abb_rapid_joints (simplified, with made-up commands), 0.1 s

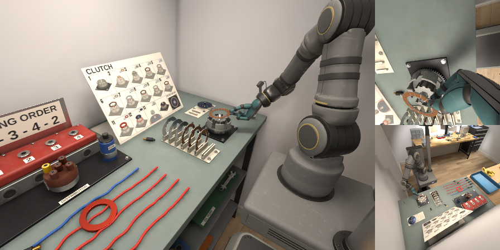R joints 45 11 -13 131 59 62 51, 368 -163 93, 84 54 -11, -14 2 -99, 0, tips 13 32 105, 14 43 105, 5 38 54. Torso joints 493. Base. Camera 121 536 452, 48 -72 -51, -82 -57 3
MoveAbsJ [45.0,11.1,-13.4,131.3,59.2,61.7,50.8], v10, fine, tool0;
g_MoveTo 0.0;
Set_thumb [12.7,32.4,104.7];
Set_index [14.0,42.8,105.3];
Set_middle [5.3,37.5,53.6];
Set_torso [492.6];
Set_base [0.0,0.0,0.0];

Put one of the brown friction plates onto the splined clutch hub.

MoveAbsJ [44.7,10.9,-13.4,131.8,59.3,60.8,51.4], v20, fine, tool0;
Set_thumb [13.7,40.8,102.4];
Set_index [14.1,39.3,104.1];
Set_middle [5.3,37.1,53.9];
